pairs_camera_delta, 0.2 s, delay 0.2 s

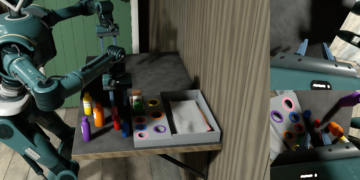R -64 50 1250, 4 87 49, -100 7 -4, 39. L -133 -210 1581, 3 87 50, -99 10 -11, 49. Base. Camera 1608, -3 -87 -50

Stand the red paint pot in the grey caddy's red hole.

R: position x=-13 y=+4 z=-9 rotation rx=+0.1 ry=+0.2 rz=+0.7 | L: position x=+0 y=+0 z=+0 rotation rx=+0.1 ry=+0.0 rz=+0.0
